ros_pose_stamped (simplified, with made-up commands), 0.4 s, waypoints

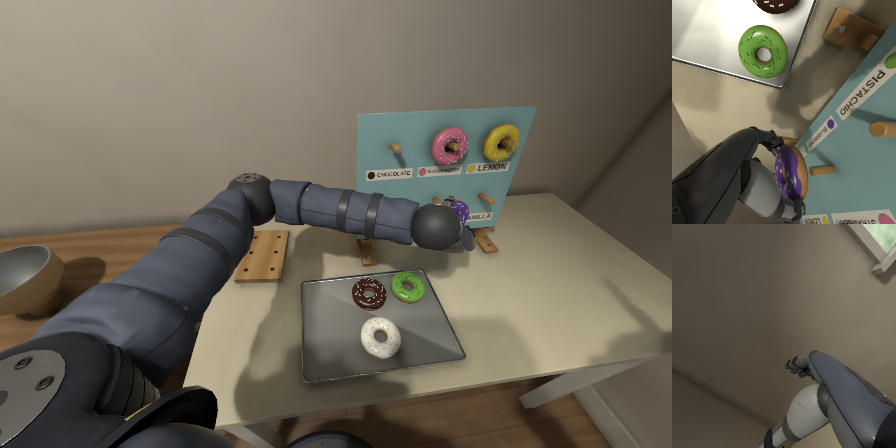R 473 -430 471, 100 2 -1, 1 -100 -3, 96, tips 15 -12 123, 21 106 124, 4 106 125, -13 107 122, -28 104 102. L 619 -38 173, 99 -12 -4, 8 32 94, 71, tips 15 -4 125, 24 -91 125, 7 -89 126, -10 -41 61, -21 -40 55. Head 24 42. Camera 127 33 534, 68 30 -67, 41 -91 0
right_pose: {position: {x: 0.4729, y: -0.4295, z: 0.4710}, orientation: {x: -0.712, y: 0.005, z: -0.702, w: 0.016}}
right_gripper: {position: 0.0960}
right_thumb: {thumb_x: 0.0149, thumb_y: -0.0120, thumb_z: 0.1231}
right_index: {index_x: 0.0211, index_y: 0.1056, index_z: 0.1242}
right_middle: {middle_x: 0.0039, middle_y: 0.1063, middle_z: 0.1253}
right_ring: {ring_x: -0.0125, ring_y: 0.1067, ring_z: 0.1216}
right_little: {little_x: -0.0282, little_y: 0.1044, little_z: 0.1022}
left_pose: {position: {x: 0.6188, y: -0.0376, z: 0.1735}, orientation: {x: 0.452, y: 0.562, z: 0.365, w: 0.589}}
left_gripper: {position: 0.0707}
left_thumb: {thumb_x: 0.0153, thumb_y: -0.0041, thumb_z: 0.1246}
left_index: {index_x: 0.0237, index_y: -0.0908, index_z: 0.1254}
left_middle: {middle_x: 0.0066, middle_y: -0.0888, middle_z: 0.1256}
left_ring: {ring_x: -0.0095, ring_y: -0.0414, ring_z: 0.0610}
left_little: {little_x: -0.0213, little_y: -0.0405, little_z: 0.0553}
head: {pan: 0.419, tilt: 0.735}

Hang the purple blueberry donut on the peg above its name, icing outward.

right_pose: {position: {x: 0.4727, y: -0.4287, z: 0.4715}, orientation: {x: -0.712, y: 0.004, z: -0.702, w: 0.016}}
left_pose: {position: {x: 0.6410, y: -0.0334, z: 0.1713}, orientation: {x: 0.448, y: 0.555, z: 0.376, w: 0.591}}
left_gripper: {position: 0.0553}
left_thumb: {thumb_x: 0.0143, thumb_y: -0.0081, thumb_z: 0.1246}
left_index: {index_x: 0.0237, index_y: -0.0878, index_z: 0.1254}
left_middle: {middle_x: 0.0066, middle_y: -0.0858, middle_z: 0.1246}
left_ring: {ring_x: -0.0096, ring_y: -0.0415, ring_z: 0.0608}
left_little: {little_x: -0.0210, little_y: -0.0405, little_z: 0.0553}
head: {pan: 0.416, tilt: 0.735}
